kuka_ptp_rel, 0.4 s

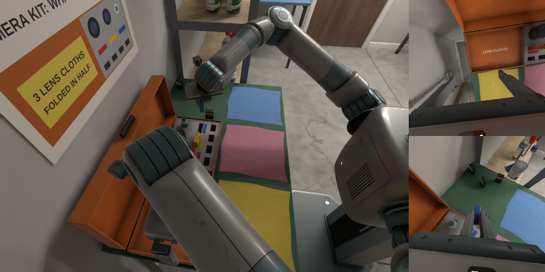R joints 122 24 -113 92 -89 102 -54, 674 -245 928, 22 -53 -82, -92 -40 0, 15. L joints 130 37 -110 81 -60 101 -139, 622 283 1019, 0 0 -100, 0 -100 0, 128. Torso joints 463. Base. Camera 535 423 1503, 12 -64 -76, -99 -16 -2

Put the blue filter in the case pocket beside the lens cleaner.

R: PTP_REL {A1 0.44, A2 -8.83, A3 -4.86, A4 -10.29, A5 9.33, A6 1.98, A7 9.77}
R: GRIP(12.9)
L: PTP_REL {A1 0.06, A2 -0.05, A3 0.02, A4 -0.10, A5 0.04, A6 0.09, A7 -0.02}
SET_torso({t1 -0.8})
